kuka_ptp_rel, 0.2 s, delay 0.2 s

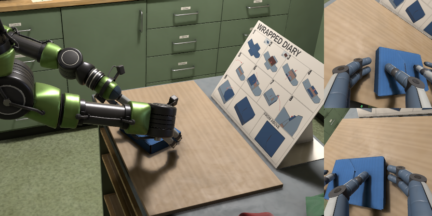R joints 2 3 73 64 -85 35, 527 -76 53, 45 46 -77, 49 -84 -21, 42, tips 0 -30 146, 12 29 147, -12 29 146. L joints -25 -19 93 56 -14 79, 459 61 54, 65 1 -76, 34 -90 28, 30, tips 0 24 146, 12 -23 146, -12 -23 146. Torso joints 817. Base. Camera 214 -1104 799, 24 82 -52, 96 -26 3

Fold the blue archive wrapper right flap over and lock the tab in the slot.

R: PTP_REL {A1 1.81, A2 -1.49, A3 6.04, A4 -0.51, A5 -3.65, A6 3.17}
R: GRIP(68.7)
R: SET_thumb({thumb_x 0.0, thumb_y -15.5, thumb_z -0.5})
R: SET_index({index_x 0.0, index_y 12.3, index_z 0.0})
R: SET_middle({middle_x 0.0, middle_y 12.7, middle_z 0.0})
L: PTP_REL {A1 0.32, A2 -3.14, A3 6.54, A4 -8.14, A5 -2.41, A6 8.38}
L: GRIP(62.6)
L: SET_thumb({thumb_x 0.0, thumb_y 17.0, thumb_z -1.0})
L: SET_index({index_x 0.0, index_y -15.5, index_z 0.0})
L: SET_middle({middle_x 0.0, middle_y -15.4, middle_z 0.0})
